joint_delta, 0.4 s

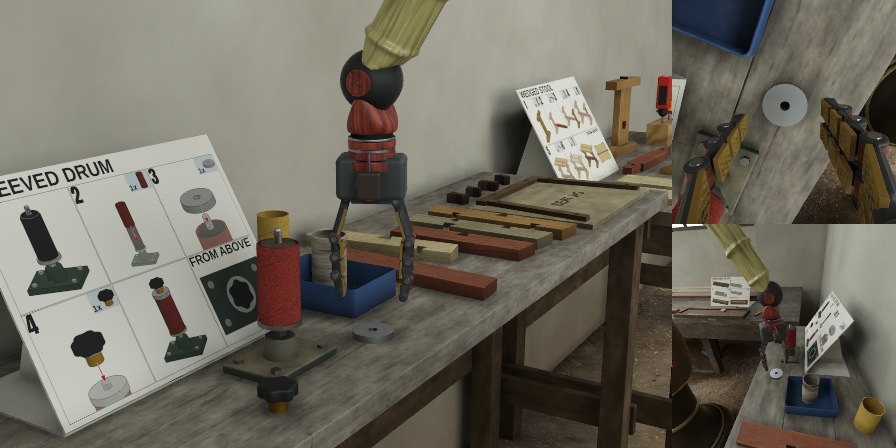R joints -13 33 35 80 1 31 -111, 615 138 77, 0 0 -100, -84 -55 0, 74. Torso joints 311. Camera -155 1088 475, 64 -73 -25, -75 -66 -1

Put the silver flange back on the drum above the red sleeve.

R500525506486500483499500
